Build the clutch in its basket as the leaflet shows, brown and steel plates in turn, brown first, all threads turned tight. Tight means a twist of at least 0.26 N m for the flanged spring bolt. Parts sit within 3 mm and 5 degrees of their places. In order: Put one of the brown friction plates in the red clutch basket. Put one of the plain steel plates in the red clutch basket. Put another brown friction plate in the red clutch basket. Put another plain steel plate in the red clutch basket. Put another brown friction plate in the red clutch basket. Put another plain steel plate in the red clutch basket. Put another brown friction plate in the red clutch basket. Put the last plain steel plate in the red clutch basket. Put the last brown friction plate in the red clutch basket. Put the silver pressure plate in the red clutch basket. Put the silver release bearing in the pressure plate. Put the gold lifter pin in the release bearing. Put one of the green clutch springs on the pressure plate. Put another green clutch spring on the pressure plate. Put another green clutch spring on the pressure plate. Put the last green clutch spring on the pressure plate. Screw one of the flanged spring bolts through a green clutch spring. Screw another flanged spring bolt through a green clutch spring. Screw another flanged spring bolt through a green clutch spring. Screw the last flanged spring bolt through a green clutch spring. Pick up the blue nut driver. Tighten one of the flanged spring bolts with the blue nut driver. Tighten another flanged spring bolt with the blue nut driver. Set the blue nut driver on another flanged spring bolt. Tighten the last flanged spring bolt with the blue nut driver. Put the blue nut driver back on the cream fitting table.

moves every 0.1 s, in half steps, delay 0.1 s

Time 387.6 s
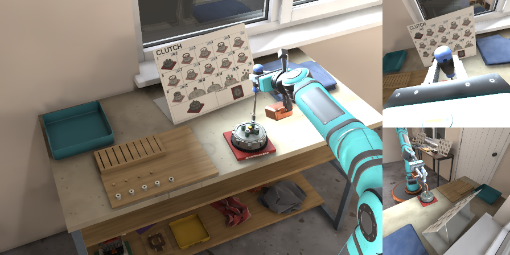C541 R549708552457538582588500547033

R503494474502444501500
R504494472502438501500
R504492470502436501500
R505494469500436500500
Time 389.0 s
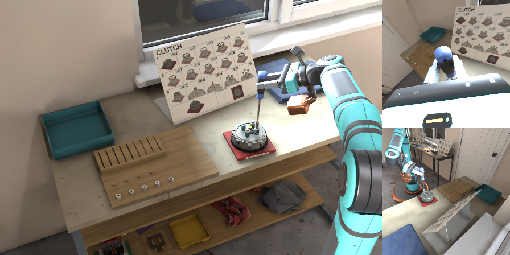C541 R550709542414538533536500593033

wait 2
R499498496
hold
R499502496
R500504496
R501508497
R501510497
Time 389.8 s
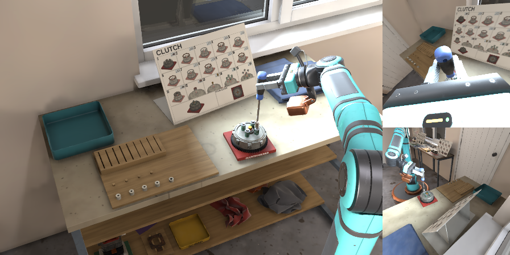C541 R550710542414538533536500593033

R501510497
R499498498
hold
hold
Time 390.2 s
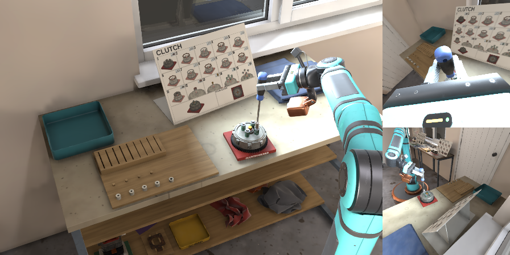C541 R550710542414537534536500593033

hold
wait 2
R501498497500502500500
R501498497500510500500
R501498497500518500500
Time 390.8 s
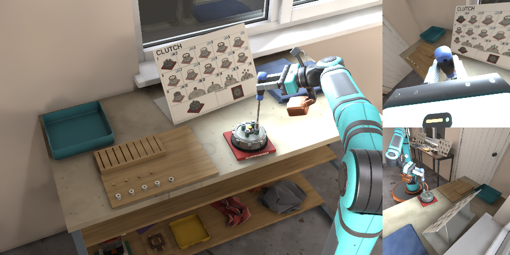C541 R550710542414538534537500593033

R499500498500524500500
R499498498500526500500
R500498500500526500500
R502498499500524500500
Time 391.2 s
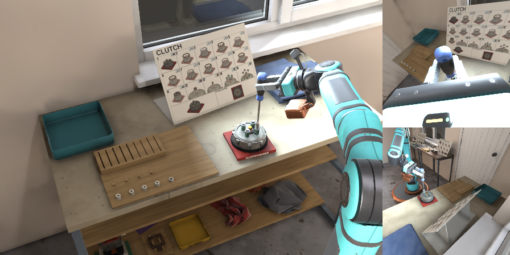C541 R550710543420538546550499587033

hold
R501500497498510501500
R501502497498504501500
R501502497
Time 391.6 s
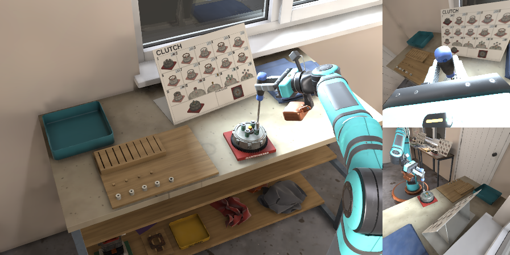C541 R550710543424538552556499583033

hold
hold
R501498497500500500500
hold
R499500498
R499498498
R499496498
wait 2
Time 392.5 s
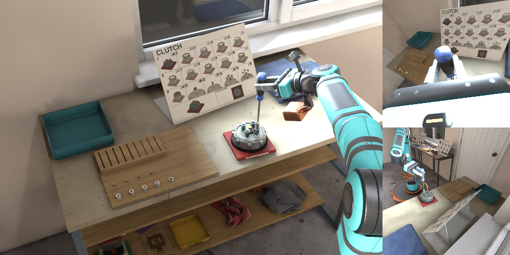C541 R550711543424538552557499582033

hold
hold
R499500498
R499502498
R499506498
R501498497
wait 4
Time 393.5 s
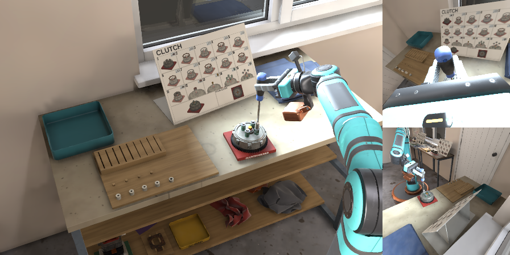C541 R550711543424538552556499583033

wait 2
R501496497499492503500
R499498496499484503500
R498500497499476503500
R498502497500474500500
R498500497500474500500
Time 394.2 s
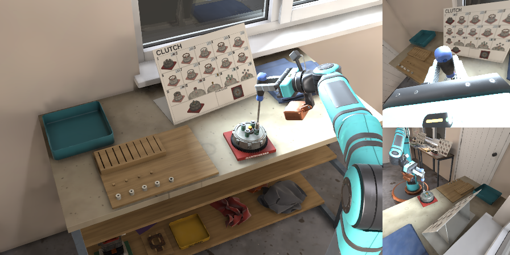C541 R550711543420538547551500586033

R500500496501474502500
R500500496501474502500
R500500496501474502500
R499500496501474502500
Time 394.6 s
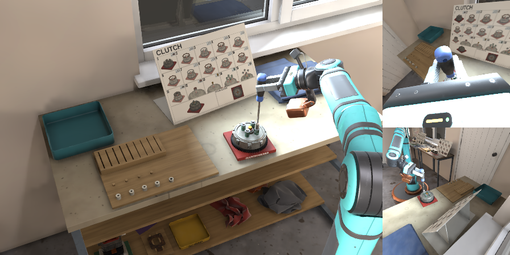C541 R550712542413538533535500594033

R498502494501474502500
R498500494501474502500
R496500495501476502500
R497500497500482500500
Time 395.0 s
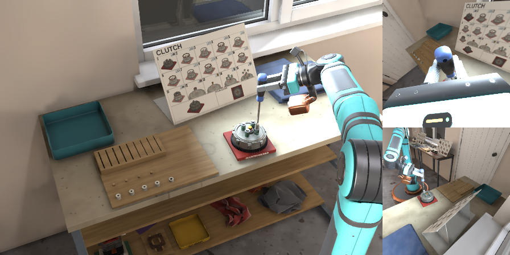C541 R550712542410538521523500597033

hold
hold
hold
hold
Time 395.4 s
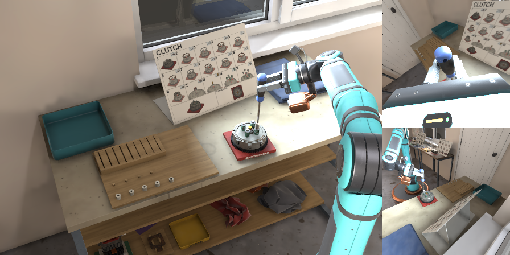C541 R550712542409538514515500599033

R498498498500506502500
R500498498500512502500
R500498498502524502500
R500498500502534502500
R498498500500542500500
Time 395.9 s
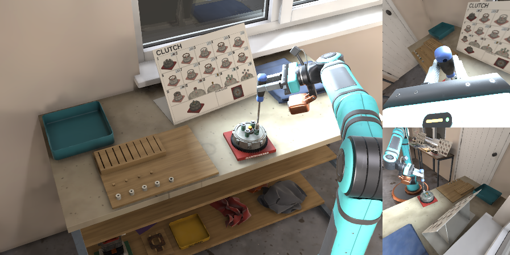C541 R550712542410538521523500597033

R498498501500546500500
R500498500500548500500
R502498499501548502500
R504498500499546503500
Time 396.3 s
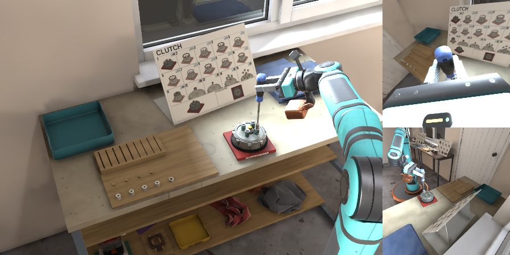C541 R550712543418538544547499588033

R504498500497544502500
R504498499497538502500
R502498499497534502500
R502498499497530503500
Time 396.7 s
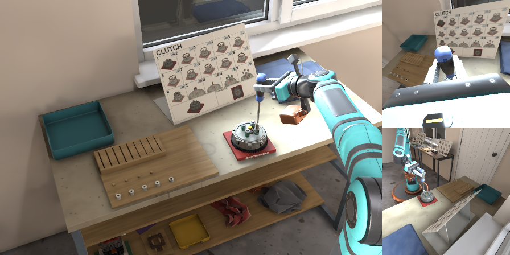C541 R550712543431537562566499575033

R501498499496528501500
R501498499496526501500
R503498497499526501500
R503500497499526502500
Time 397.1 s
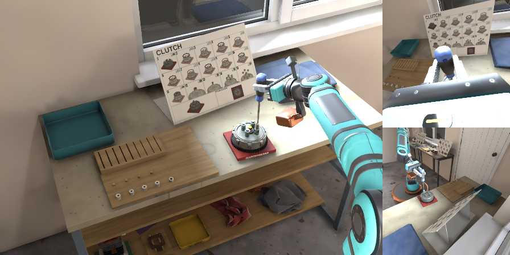C541 R551712543441537572577499564033

R503498497499524502500
R501498498496518502500
R501498498496512502500
R499498497498508503500
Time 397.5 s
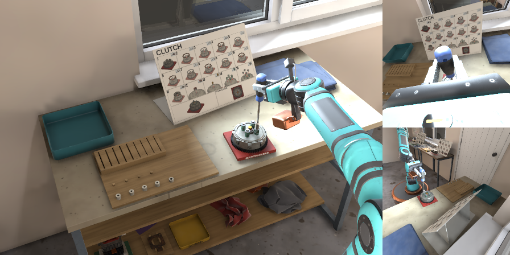C541 R551712543450537578584499555033

R499498497499506502500
R499498497499506502500
R499498497499506502500
hold
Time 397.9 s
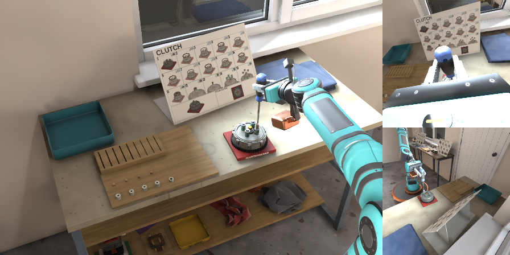C541 R551712544452537579585499552033

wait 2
R499496497499500502500
R499494497499498502500
R499488497499496502500
R499482497499494502500
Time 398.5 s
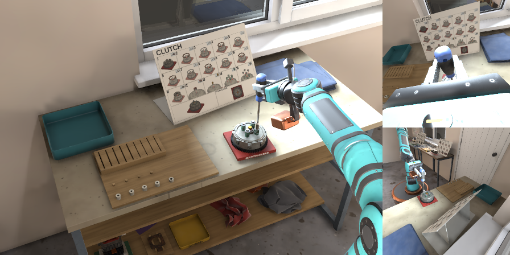C541 R551712544452538579585499552033

R500474496499494502500
R500472496
hold
hold
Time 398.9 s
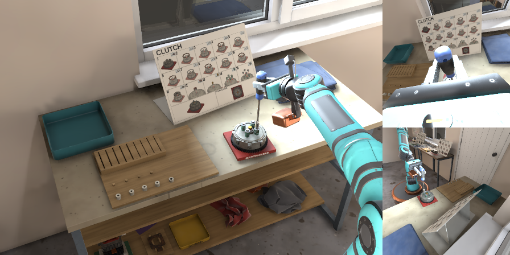C541 R551708543450538578584500555033

hold
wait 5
R497496501500490500500
R493496503500480500500
R484498506500464500500
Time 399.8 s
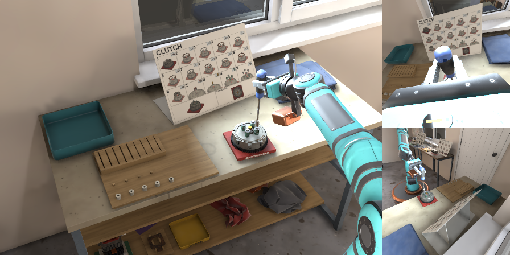C541 R551708543449538577583500556033

R477498508500450500500
R471496510500438500500
R469496510501430501500
R468494510501428501500
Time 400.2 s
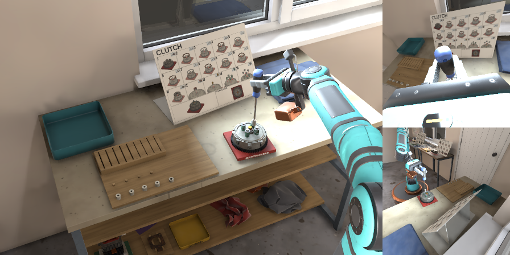C541 R546708545429539558563500577033

R471494508501428502500
R472496507501430502500
R475498507501436502500
R480504505501450502500
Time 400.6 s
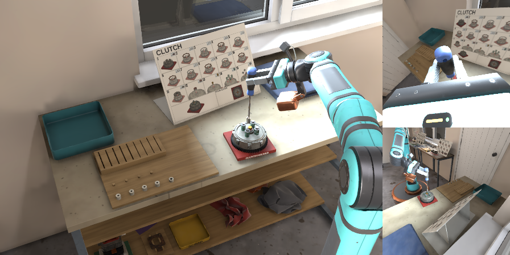C541 R541708547411538526528500596033

R486504503500464500500
R492504499502480500500
hold
hold
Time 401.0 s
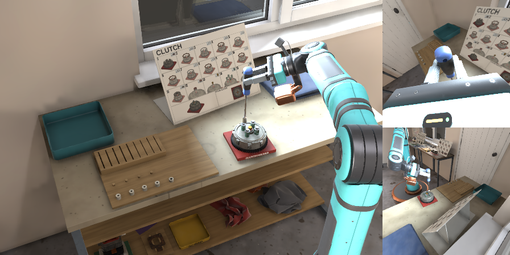C541 R539709548408538507508500600033

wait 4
R498496496
hold
hold
R500496498
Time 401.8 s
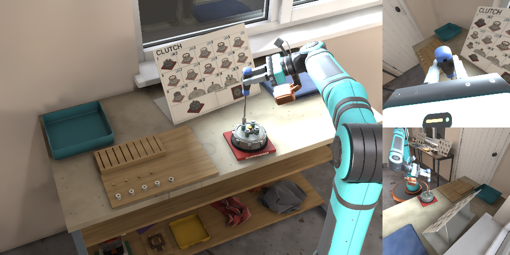C541 R539709548408538507507499600033

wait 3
R500498496
R500500496
R498502496
R498506496
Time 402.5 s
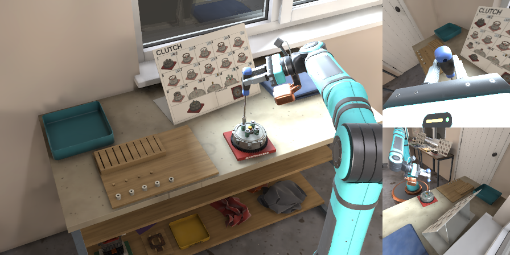C541 R539709548408538507507499600033

R498508496
R500508496
R500506498
R500504498
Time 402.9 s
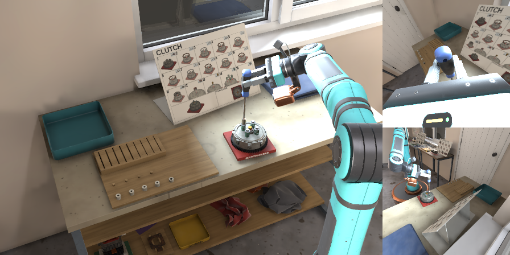C541 R538711548408538507507499600033

hold
hold
hold
R500498498500504500500
R500498498500512500500
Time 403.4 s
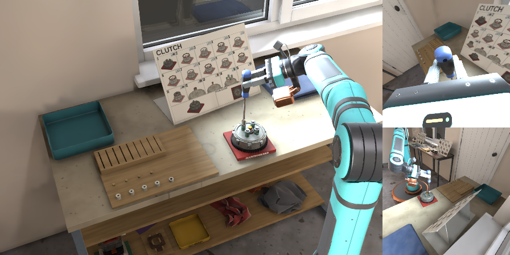C541 R538712548408538507507499600033

R500498498500524500500
R500498498500534500500
R500498500500540500500
R500498502500544500500
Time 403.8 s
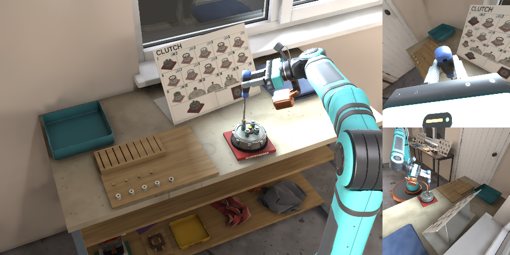C541 R538712548410538523524499597033

R502498501498546500500
R503498501498546501500
R503498501498546501500
R503498501498546501500
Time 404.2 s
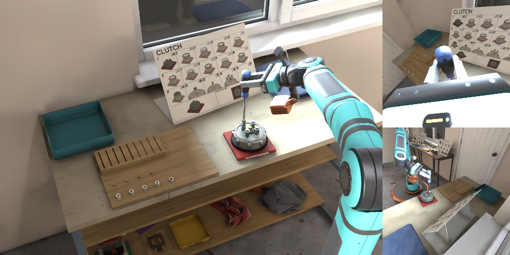C541 R538712549419538545548498588033

R504498500498544501500
R504498500498542501500
R504498499497536502500
R504498499496532501500
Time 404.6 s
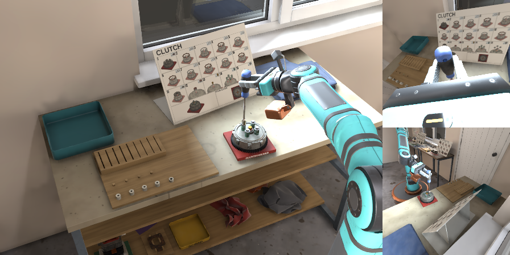C541 R539712549430537561566498575033

R501498499497528500500
R501498499497526500500
R501498499499526501500
R503498500499526502500
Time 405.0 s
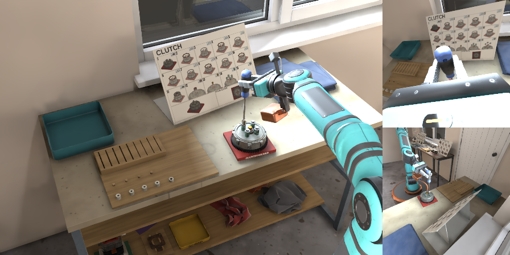C541 R539712549441538571576498565033

R501498498499526502500
R503498500497526500500
R501498498497524500500
R503498499499522502500
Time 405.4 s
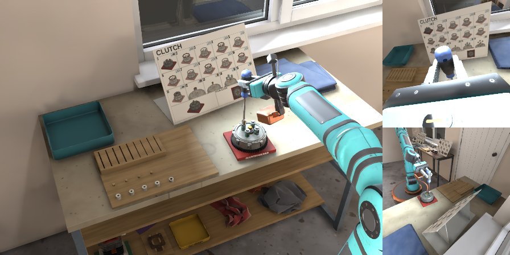C541 R539712550451538579584499553033

R501498498499518502500
hold
R501498498499508502500
R501498498499506502500
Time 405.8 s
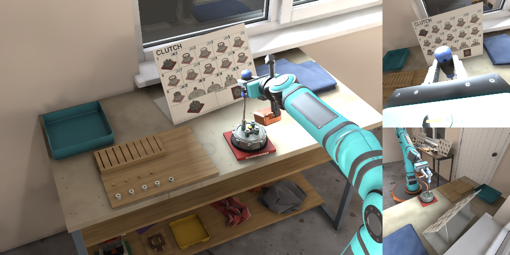C541 R539712550457538582589499547033

R501498498499506502500
hold
hold
hold
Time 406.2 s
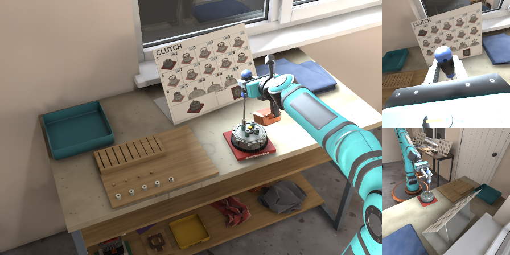C541 R540712550459538583589499545033

R501496498499502502500
R501494498501498503500
R502486496501496503500
R502480496501494503500
R500474496501494503500
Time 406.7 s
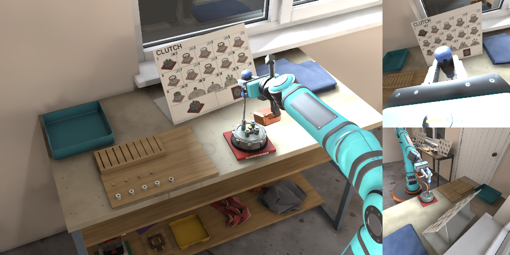C541 R540712550458538582589499546033

R500474496
R501484498
hold
hold
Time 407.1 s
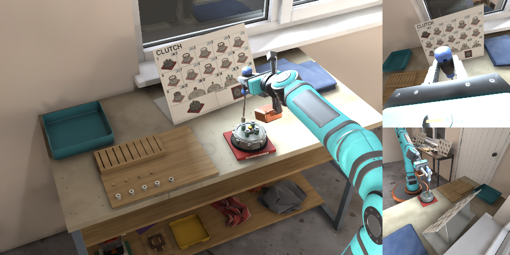C541 R540708549455537581588500548033

hold
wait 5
R503488499
R503478499499498497500
R504470505500492491500
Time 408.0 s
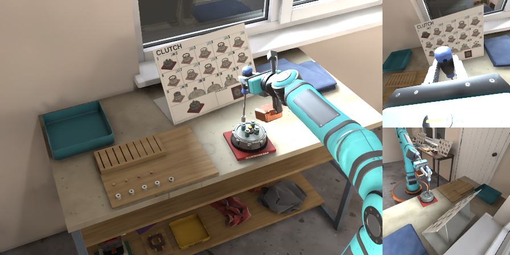C541 R540708549455537581588500548033

R503472511500486484500
R505486524500474472500
R507504532498466461500
R510520535499458454500
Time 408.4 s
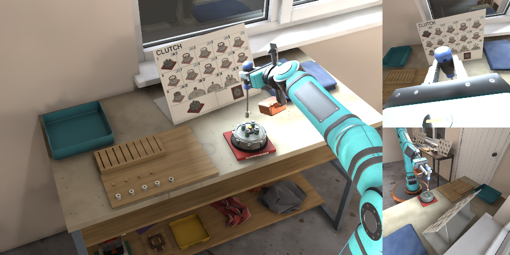C541 R540704551453542578584493554033

R513532532498456452500
R516540527499454449500
R520546523497454449500
R526550518497454447500
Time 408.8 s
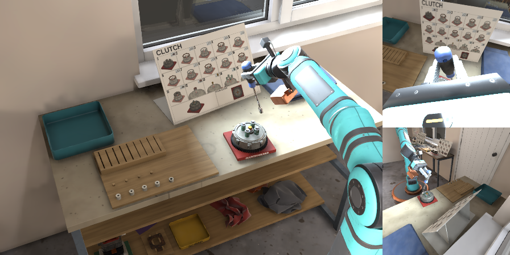C541 R542709557449556565563473573033

R531554512497456448500
R537560508498456448500
R544564504499456450500
R549568502497454450500
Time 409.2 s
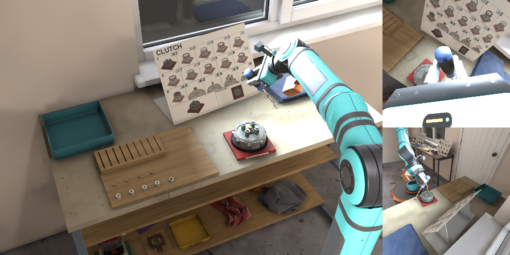C541 R547718560453573550531460586033

R557570498498454449500
R564572497497454448500
R574574495498454448500
R583574493497456448500
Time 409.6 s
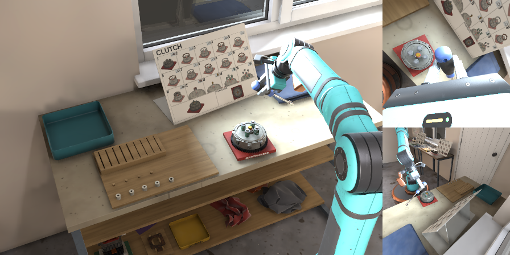C541 R556730561464585538494457590033

R591574491499456447500
R600574492498456446500
R608574492499454446500
R616572495497456447500
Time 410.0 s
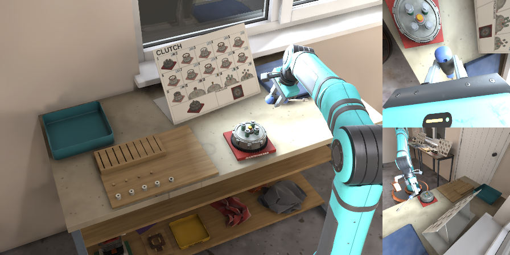C541 R571743560483594530459466584033

R622570495499456448500
R624566497498458449500
R623566498499460452500
R602566500499468462500
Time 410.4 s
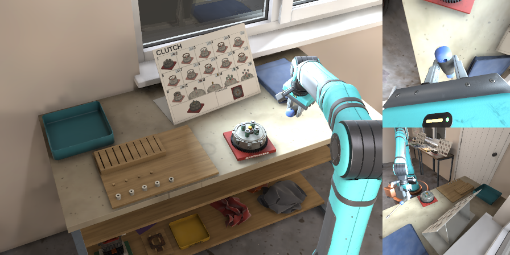C541 R591756559504596527430483570033

R577570499499476472500
R544570498501486482500
R520570497
R506558498
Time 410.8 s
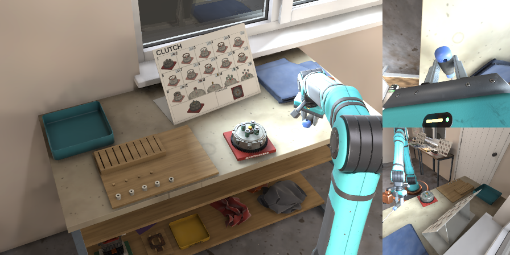C541 R605768560517595527418498557033

R501544497
R501526497
R501514497
hold
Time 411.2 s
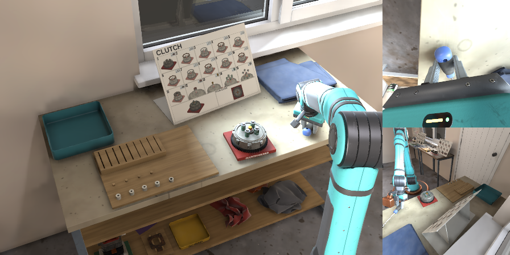C541 R606777560519594528418500557033

hold
hold
R499498498498500501517
hold
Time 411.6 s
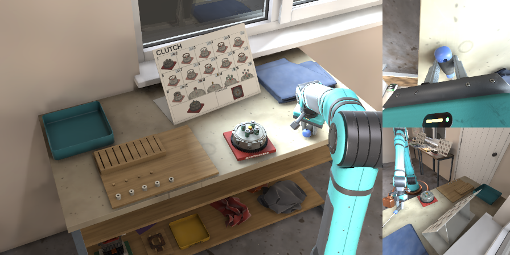C541 R606778560519594528418499557033

hold
hold
hold
R499494496
R498488494
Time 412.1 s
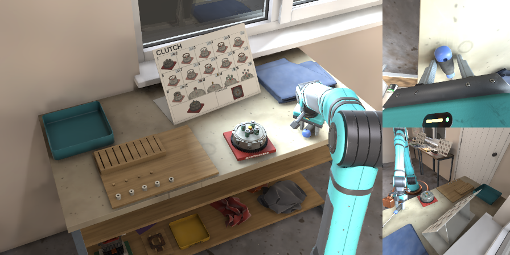C541 R606778560519594528418500557050

R496474491
R494454487
R491424484
R490396482
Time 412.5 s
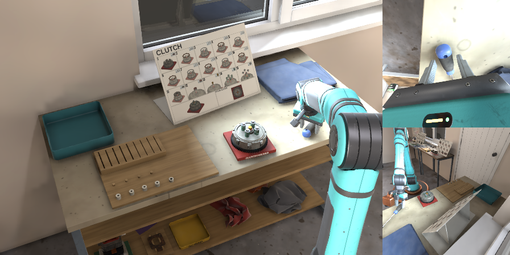C541 R605772558519594528418500557050

R491370484
R493360490
R495376493
R498406494
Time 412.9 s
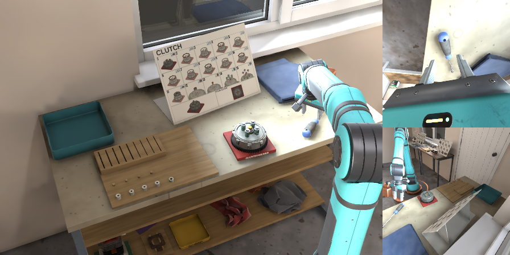C541 R604753556519594528418499557050

R499446496
R501474497
hold
hold
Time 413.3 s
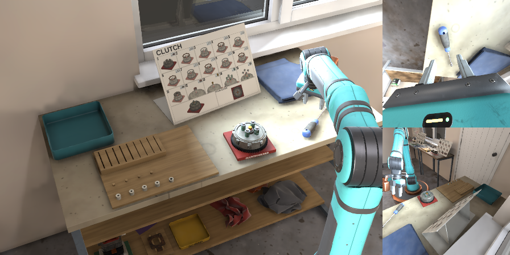C541 R604744556518594528418499557050

hold
hold
hold
hold
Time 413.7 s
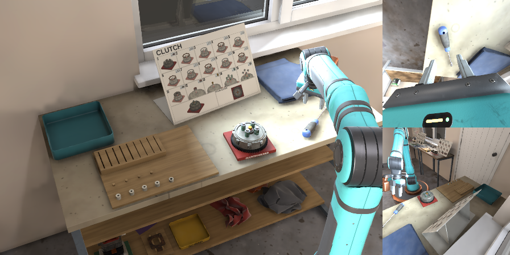C541 R604744556518594528418500557050

hold
hold
hold
hold
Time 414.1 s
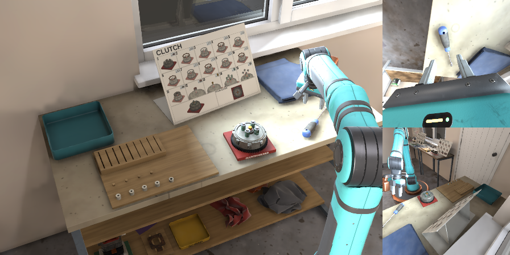C541 R604744556519594528418500557050

done
